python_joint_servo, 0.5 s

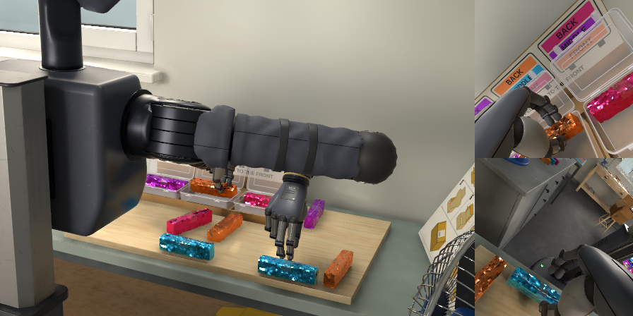R joints 75 70 -92 110 104 -105 -138, 331 -356 88, 0 0 -100, -100 0 0, 44, tips 15 17 124, 24 76 125, 6 76 125, -10 40 66, -21 40 59. L joints 69 6 -92 81 11 -76 88, 636 -63 82, 36 3 -93, -93 2 -36, 22, tips 15 -28 124, 23 -65 126, 6 -65 126, -10 -42 56, -22 -42 51. Torso joints 692. Base. Camera -897 -731 701, 88 36 -31, 39 -92 4
right.servo_j([1.309, 1.216, -1.605, 1.927, 1.813, -1.831, -2.404])
right.gripper.move(0.044)
right.move_thumb(0.015, 0.017, 0.124)
right.move_index(0.024, 0.076, 0.125)
right.move_middle(0.006, 0.076, 0.125)
right.move_ring(-0.010, 0.040, 0.066)
right.move_little(-0.021, 0.040, 0.059)
left.servo_j([1.202, 0.112, -1.608, 1.417, 0.185, -1.319, 1.528])
left.gripper.move(0.022)
left.move_thumb(0.015, -0.028, 0.124)
left.move_index(0.023, -0.065, 0.126)
left.move_middle(0.006, -0.065, 0.126)
left.move_ring(-0.010, -0.042, 0.056)
left.move_little(-0.022, -0.042, 0.051)
torso.move(0.692)
base.move(0.000, 0.000, 0.000)

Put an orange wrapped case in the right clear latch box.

right.gripper.move(0.043)
right.move_index(0.024, 0.075, 0.125)
left.servo_j([1.179, 0.104, -1.616, 1.389, 0.161, -1.296, 1.539])
left.gripper.move(0.007)
left.move_thumb(0.016, -0.038, 0.122)
left.move_index(0.023, -0.061, 0.124)
left.move_middle(0.006, -0.059, 0.123)
left.move_little(-0.021, -0.042, 0.051)
